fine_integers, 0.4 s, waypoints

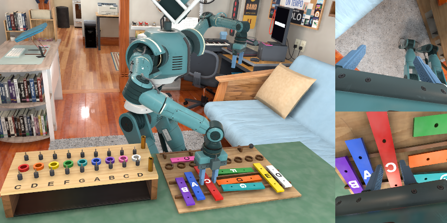R 469 -387 34, 0 0 -100, 66 75 1, 39. L 283 387 294, 0 0 -100, 0 -100 0, 110. Base. Camera 755 -1245 704, -44 80 -41, 86 51 6
46886,-38747,3382,11113,29343,62,3917,28252,38673,29398,31414,-8,10,11000,0,0,0

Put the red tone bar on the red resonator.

46902,-38743,3374,11130,29364,-59,2117,28254,38673,29398,31416,-8,8,11000,-9,0,0
